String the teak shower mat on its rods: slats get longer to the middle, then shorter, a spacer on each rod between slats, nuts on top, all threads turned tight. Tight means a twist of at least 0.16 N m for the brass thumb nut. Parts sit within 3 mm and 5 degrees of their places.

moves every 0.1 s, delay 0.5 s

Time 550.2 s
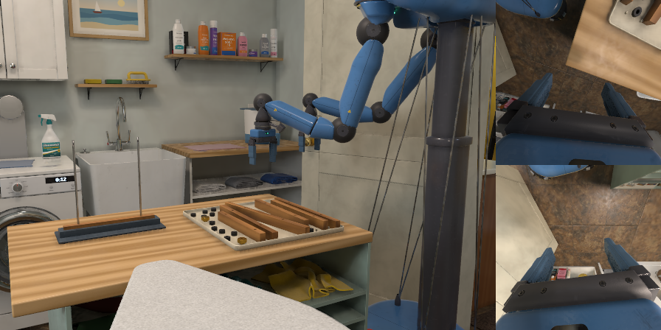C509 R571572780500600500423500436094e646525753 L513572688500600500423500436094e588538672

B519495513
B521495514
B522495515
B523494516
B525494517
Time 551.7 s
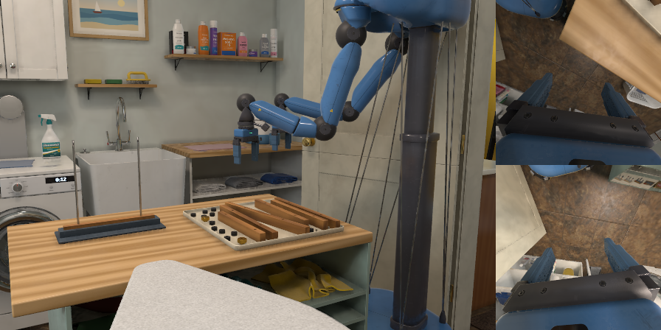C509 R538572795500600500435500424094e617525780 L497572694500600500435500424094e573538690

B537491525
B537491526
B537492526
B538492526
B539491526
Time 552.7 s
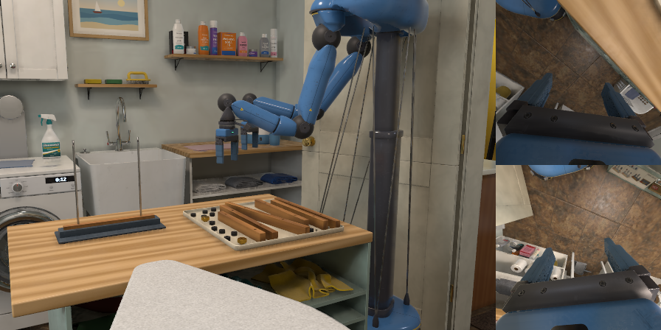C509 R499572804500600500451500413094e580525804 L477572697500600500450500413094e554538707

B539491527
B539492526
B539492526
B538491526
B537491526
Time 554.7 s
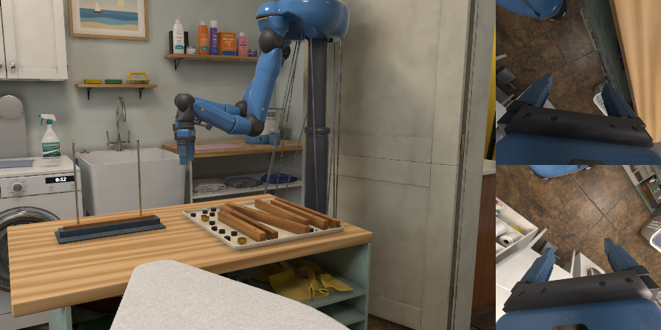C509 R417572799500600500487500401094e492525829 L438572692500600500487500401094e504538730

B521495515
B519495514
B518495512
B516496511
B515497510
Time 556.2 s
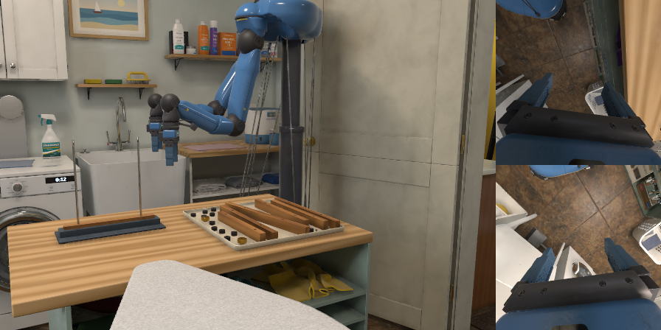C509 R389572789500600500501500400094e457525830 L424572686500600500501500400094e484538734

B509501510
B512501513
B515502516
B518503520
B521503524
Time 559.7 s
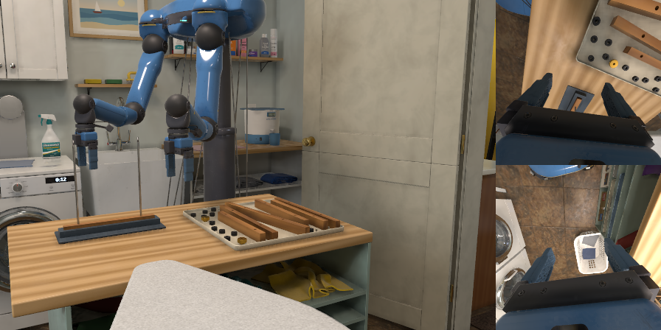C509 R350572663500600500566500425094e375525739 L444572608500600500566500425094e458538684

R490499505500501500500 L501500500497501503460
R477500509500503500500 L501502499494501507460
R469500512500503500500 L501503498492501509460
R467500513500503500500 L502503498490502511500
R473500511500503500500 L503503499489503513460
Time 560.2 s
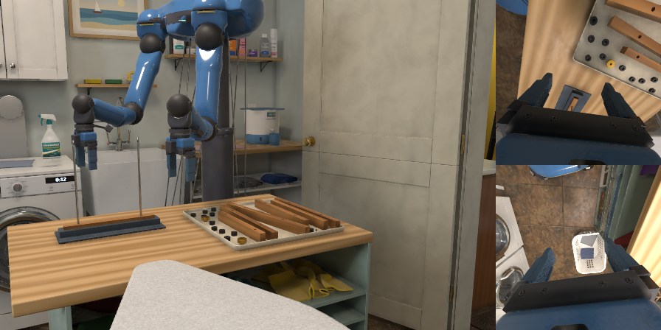C509 R350572660500600500567500426094e374525736 L446572607500600500567500426094e458538682

R483499507500503500500 L504503499489503513460
R492499504 L506504499489502513468
L507507499489502513500
L507512499489502513500
L507516500490502513500
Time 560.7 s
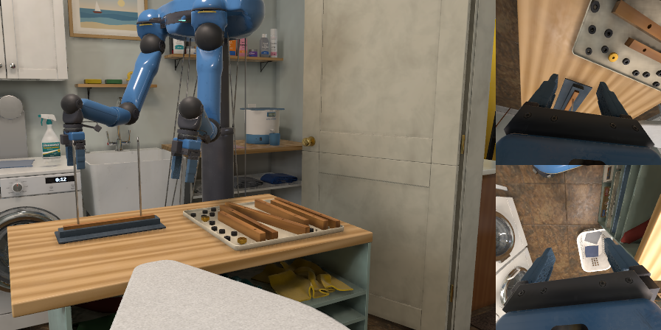C509 R337572666500600500564500423094e369525738 L446573606484598487565500424067e460539689

L508521500490502513500
L508524500491502511500
L506523501494501508500
L504520500496500505500
L502514500
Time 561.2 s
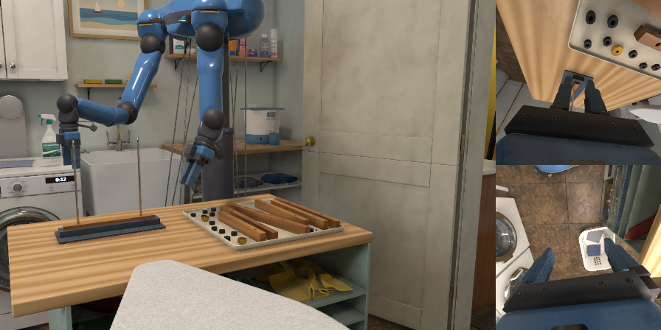C509 R333572667500600500562500422094e367525738 L450578606460586469561500421028e462541701

L500508500
L500503500
hold
hold
hold
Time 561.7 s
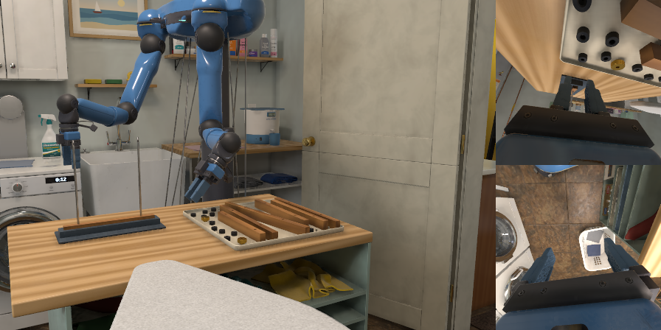C509 R333572667500600500562500422094e367525738 L453590606446574460560500420028e462541706

L499510500
L499520499
L499522499
L500519500
L500511501
hold
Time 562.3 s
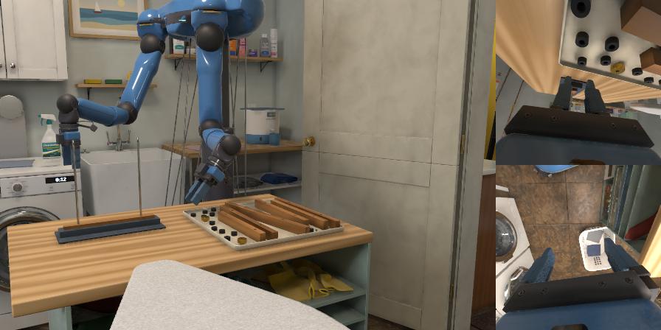C509 R333572667500600500562500422094e367525738 L453591606446574460560500420028e462541706

hold
L500500500500500500472
L500500500
hold
hold
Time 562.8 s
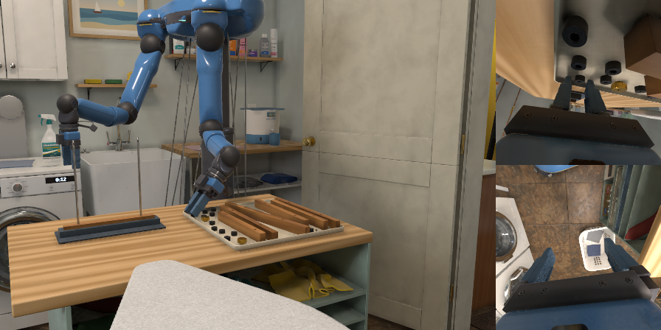C509 R333572667500600500562500422094e367525738 L452601605446574460560500420028e462541704

hold
hold
hold
hold
L500486500
L499471500
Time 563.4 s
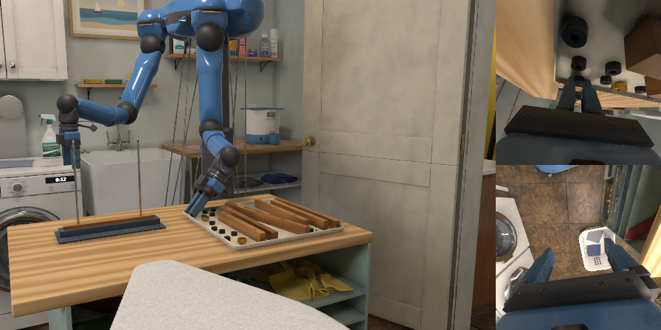C509 R333572667500600500562500422094e367525738 L452601605446574460560500420017e462541704

L495462499
L489458496500499500500
L479457493500498500500
L470460491500497500500
L464465489500496501500
L460468487500495501500
L457471486500495501500
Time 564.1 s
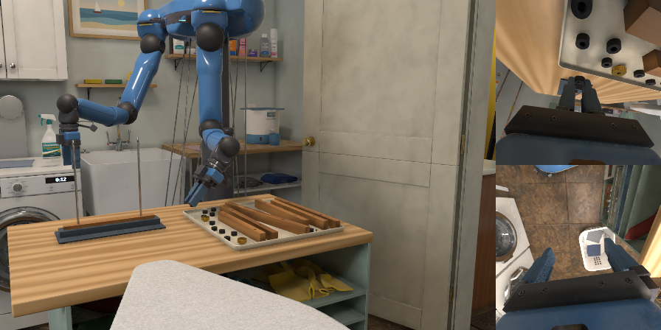C509 R333572667500600500562500422094e367525738 L451590605447574460560500420017e462541706

L456473486500494501500
L457473485499493500500
L458474484499492500500
L459474482500491501500
L462475479500489501500
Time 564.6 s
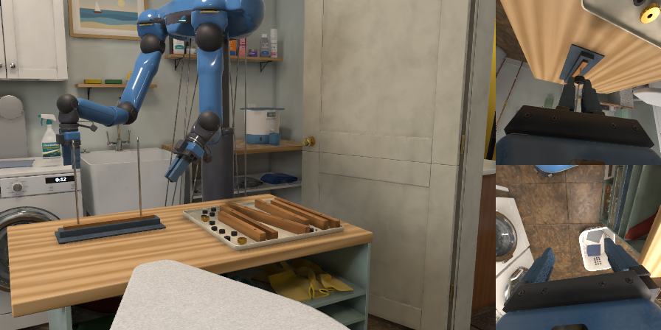C509 R333572667500600500562500422094e367525738 L435569600450575456565500424017e462541704

L465475474500489500500
L466474470500490500500
L468473467500490500500
L470473466500491500500
L470473465500492500500
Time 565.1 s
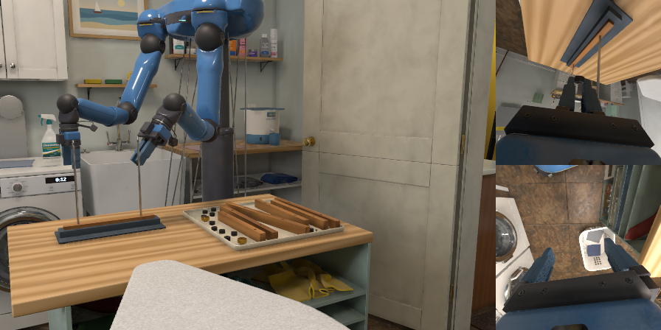C509 R333572667500600500562500422094e367525738 L411555591456574449576500435017e458540692

L471474466500492500500
L473476468500492500500
L476480472500493500500
L483488480499495500500
L490496488499497500500
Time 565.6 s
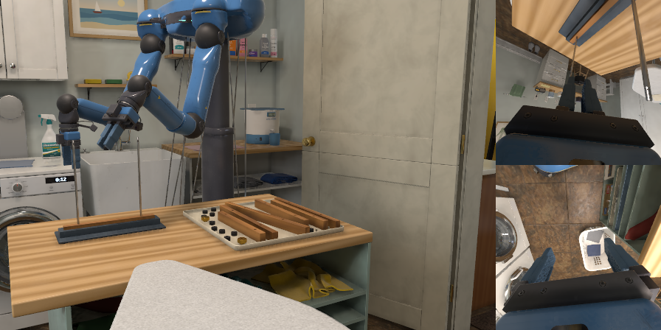C509 R333572667500600500562500422094e367525738 L393541574467574442587500451017e445533672

L497501495
L500504499
hold
hold
hold
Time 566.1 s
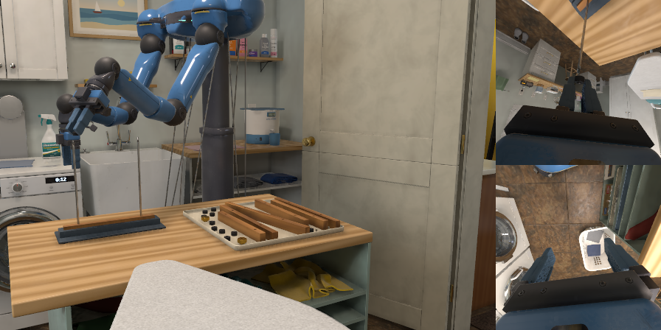C509 R333572667500600500562500422094e367525738 L379530558476575438593500463017e431520656

L501504501
L501507501
L500508501
L500508500
L500515500
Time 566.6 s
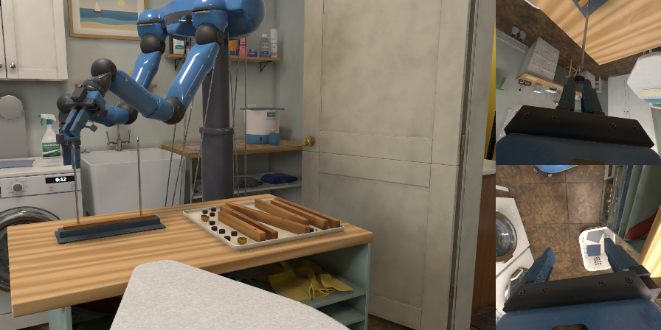C509 R333572667500600500562500422094e367525738 L378531556476574437593500464017e431519655

L500523500
L500533500
L501540501500500501500
L501542501
L500542501
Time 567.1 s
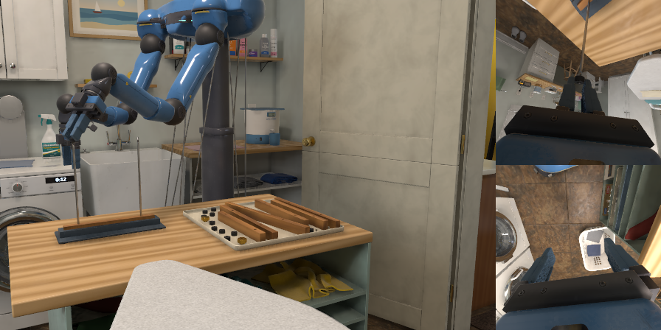C509 R333572667500600500562500422094e367525738 L378534556476574438593500464017e431520656

L500542500
L500543500
L501543501
L500542501
L500542501
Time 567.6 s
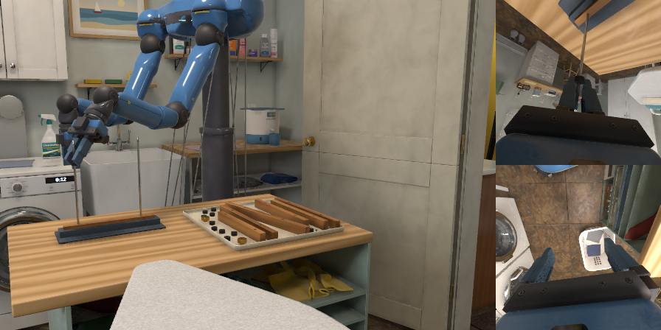C509 R333572667500600500562500422094e367525738 L378553556476574438593500464017e434524660

L500540501
L500533500
L500524500500500500511
L501512501
hold
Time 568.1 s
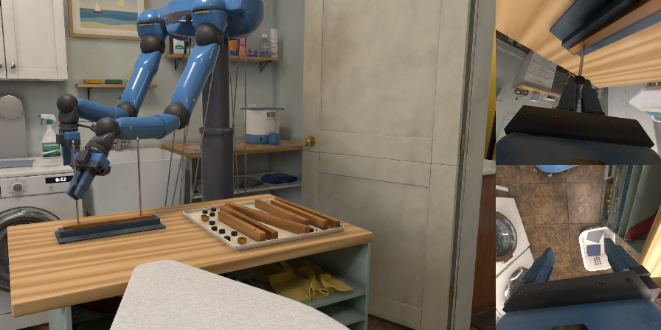C509 R333572667500600500562500422094e367525738 L378577556476574438593500464017e434524660

L500500501
hold
hold
hold
hold
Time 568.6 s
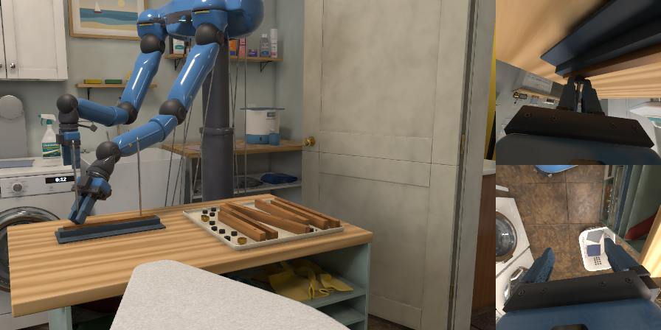C509 R333572667500600500562500422094e367525738 L378593556476574437593500464017e432521657

L505496512
L511492525
L518491536501498500500
L523490542501495500500
L530494543501490499500
L535497540502486499500
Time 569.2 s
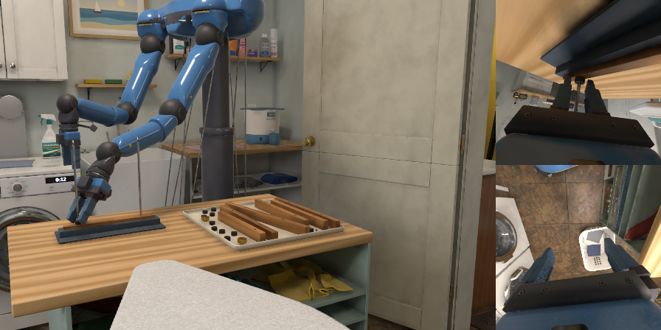C509 R333572667500600500562500422094e367525738 L378593557476574437593500464028e432521657

L540499535503484499500
L545500530503483499500
L549499523502483500500
L552498516502483500500
L554498508501484499500
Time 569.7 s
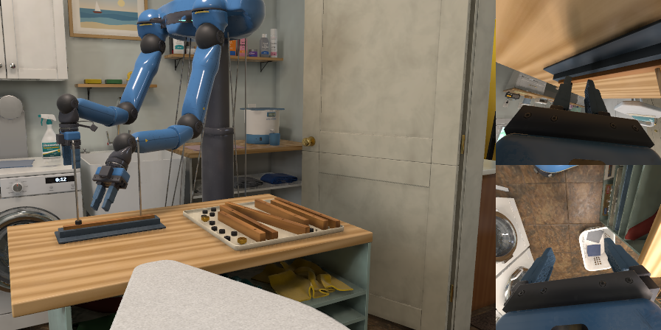C509 R333572667500600500562500422094e367525738 L391589578483576437597500474028e444535678

L555498501499485499500
L555498496499486499500
L554498493499487500500
L554498491498488499500
L554497489498488499500
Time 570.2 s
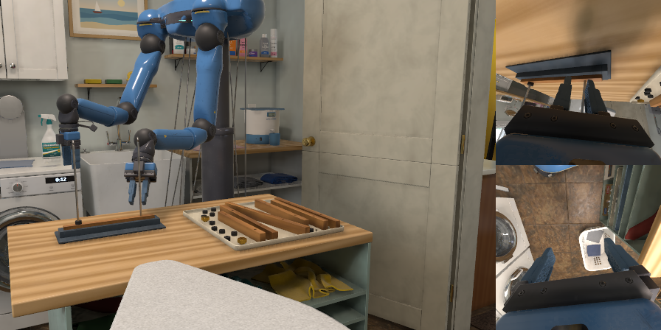C509 R333572667500600500562500422094e367525738 L416588591502579438600501505028e455540694

L553498489498488499500
L553499488497488499500
L548501489498489499500
L540503491499491498500
L527505494499494498500
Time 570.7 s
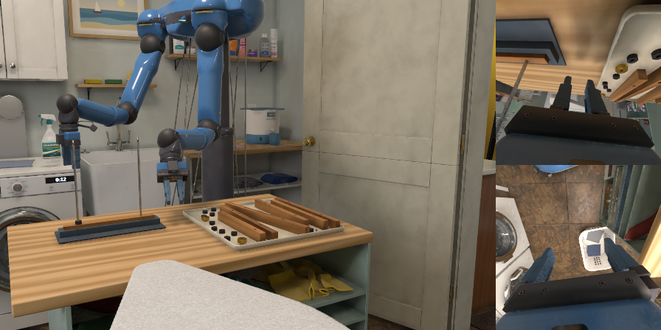C509 R333572667500600500562500422094e367525738 L446587588518577439596500529028e460541700

L514507497499496499500
L505507499
L502506500
hold
hold
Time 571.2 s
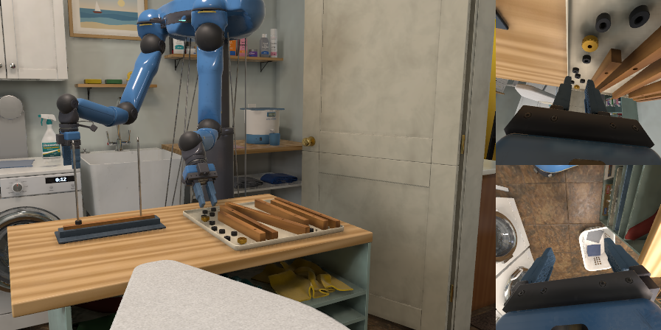C509 R333572667500600500562500422094e367525738 L471588582531575441589500546028e461540696

hold
L499511500
L499521500
L499522500
L499519500
L500511500
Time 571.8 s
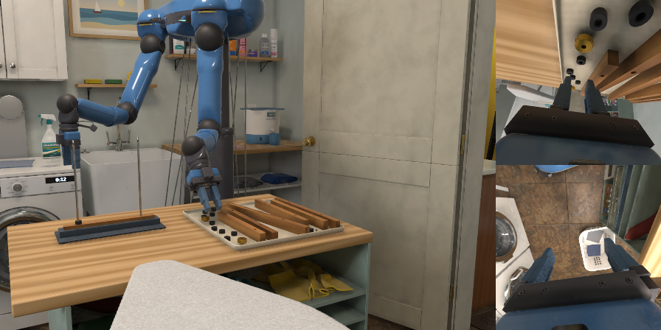C509 R333572667500600500562500422094e367525738 L474591582533574442587500549028e461540695

hold
hold
L500499501500500501472
hold
L500500500500500500500
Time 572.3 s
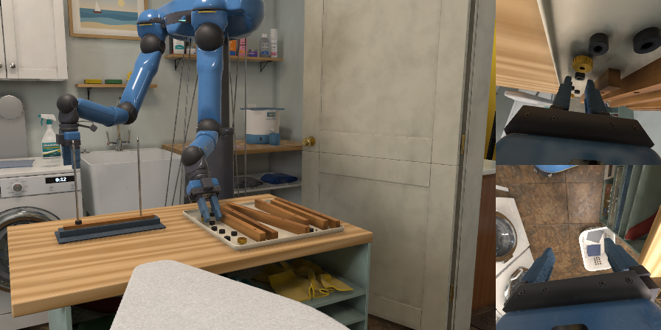C509 R333572667500600500562500422094e367525738 L473600582533574442587499549028e461540694

hold
hold
hold
hold
hold
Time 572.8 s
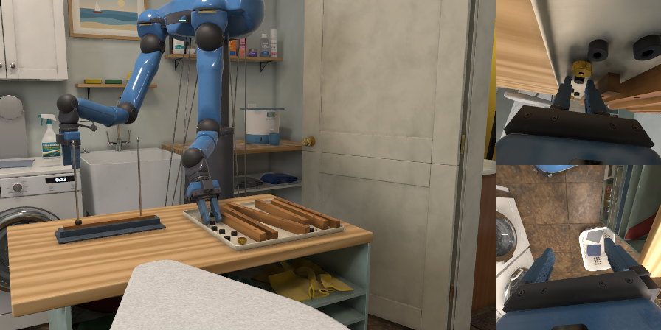C509 R333572667500600500562500422094e367525738 L473601582532575442587500549028e461540694

L500487500
L500473500
L496462500
L491456500
L484455499
L476457498
L470460497
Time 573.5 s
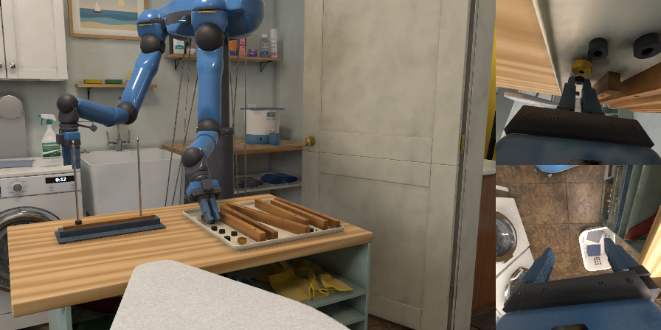C509 R333572667500600500562500422094e367525738 L473599582532574442587500549016e461540694

L467463497
L466463497
L467462497
L468462498
L469461499
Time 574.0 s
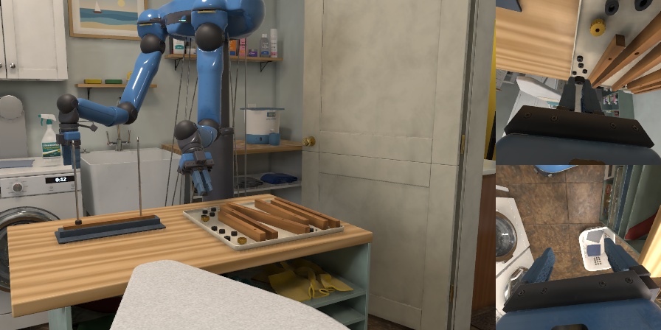C509 R333572667500600500562500422094e367525738 L466576581532574442587500548016e460540694

L469460498
L468462498
L465464498
L464467498
L466473498
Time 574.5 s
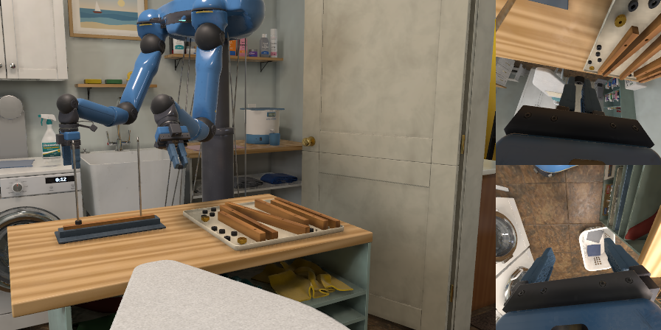C509 R333572667500600500562500422094e367525738 L448555580532574442587500549016e455538685

L471480498
L479489499
L488498500
L495503500
L499504500
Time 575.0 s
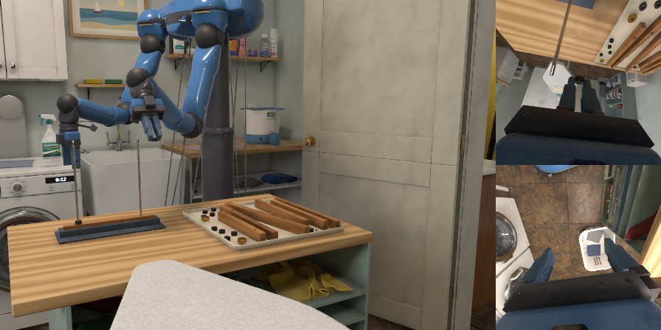C509 R333572667500600500562500422094e367525738 L430535579532574442587500549016e444533673

L501503500
hold
hold
hold
L500503500
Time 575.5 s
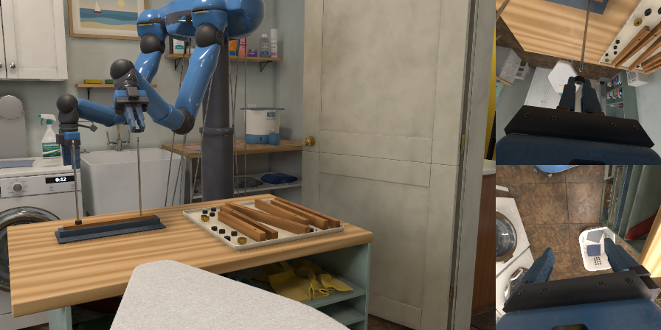C509 R333572667500600500562500422094e367525738 L419530578533574442587500549016e438530668

L500506501
L500507501
L500509500
L500515500
L500523500
L500532500
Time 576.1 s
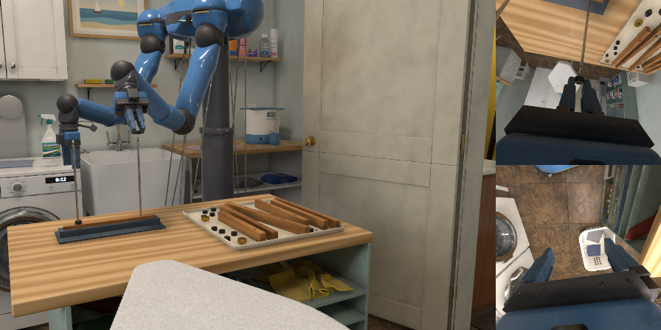C509 R333572667500600500562500422094e367525738 L420531578532575442587500549016e438530669

L500540501
L500542501
L500543500
L500543500
L500542501
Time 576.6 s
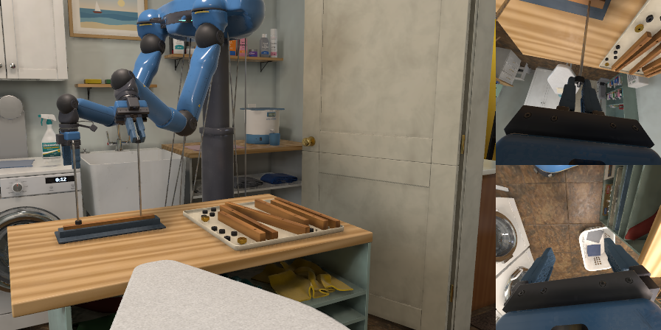C509 R333572667500600500562500422094e367525738 L419539578532575442587500549016e440532672

L500542501
L500543500
L500542500
L500541501
L500534501
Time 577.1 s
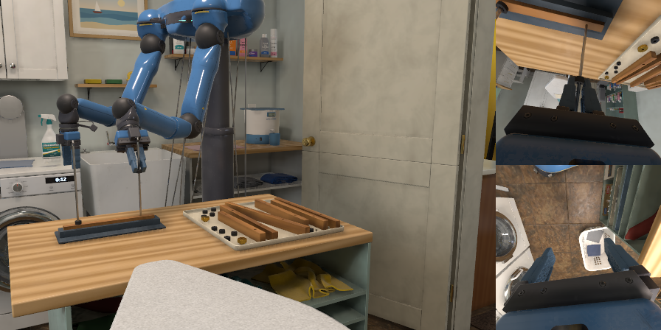C509 R333572667500600500562500422094e367525738 L419562578533574442587500549016e444535678

L500525500500500500512
L500513500
hold
hold
hold
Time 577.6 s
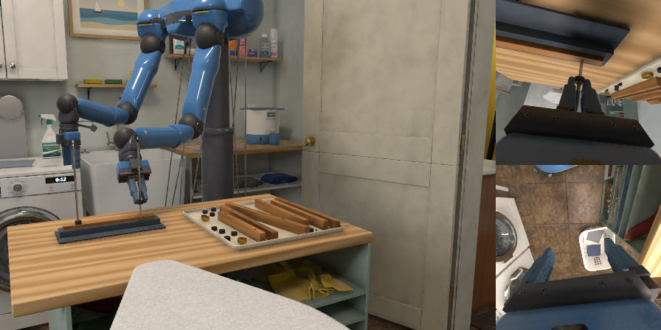C509 R333572667500600500562500422094e367525738 L419586578533574442587500549016e444535679

hold
hold
L494496512
L489493523
L492493525
L500493522501501501504
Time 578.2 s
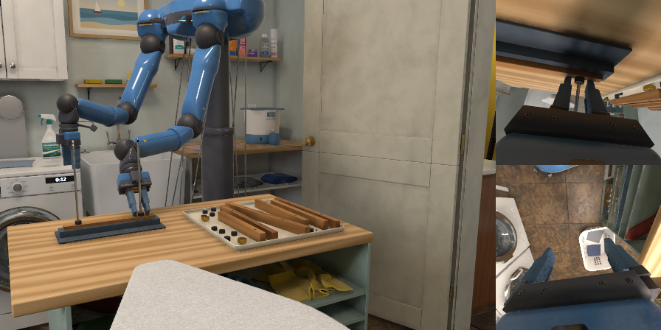C509 R333572667500600500562500422094e367525738 L419593578533574442587500549028e444535678

L512494520503501502500
L525496518504500502500
L539498515506500503500
L549498513507501504500
L553498511507501504500
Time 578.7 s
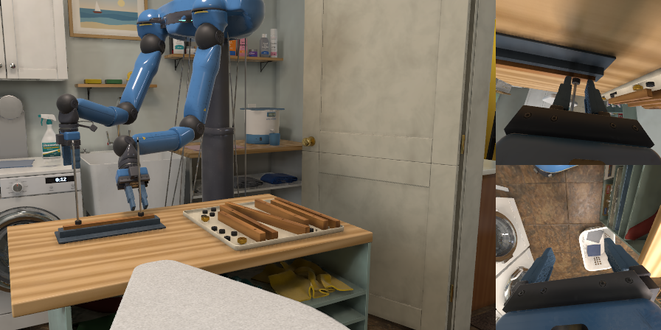C509 R333572667500600500562500422094e367525738 L416590587532575442587500549028e445537683

L553498509508500503500
L553499508509500504500
L553499506510500505500
L553498503512500506500
L553498500513499506500
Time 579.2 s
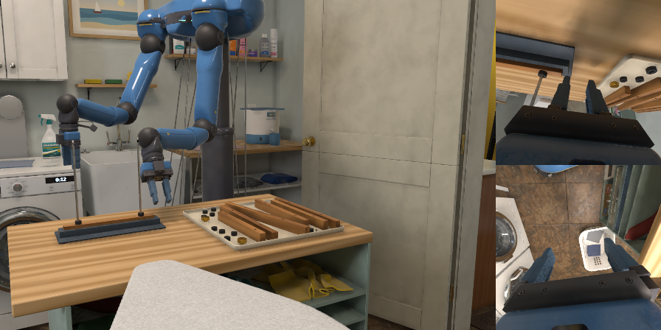C509 R333572667500600500562500422094e367525738 L435589596526582449588501547032e456540695

L553498499513499506500
L553498499512499506500
L554498499511499505500
L554497499509500504500
L553497500508500503500
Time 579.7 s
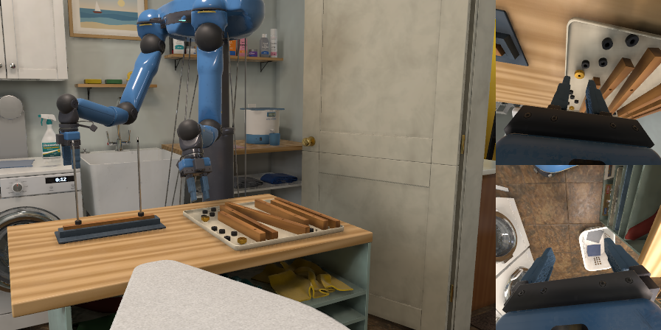C509 R333572667500600500562500422094e367525738 L464588599517593466588501547032e461541699

L553497500507499503500
L554498500507499503500
L554499501506500503500
L549500500505500502500
L542502500505500502500
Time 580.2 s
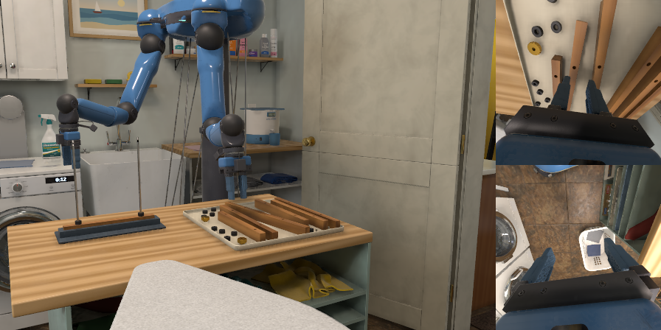C509 R333572667500600500562500422094e367525738 L494587599507599486588501547032e467538685

L528505500504500501500
L515507501
L506507500
L501506500
hold
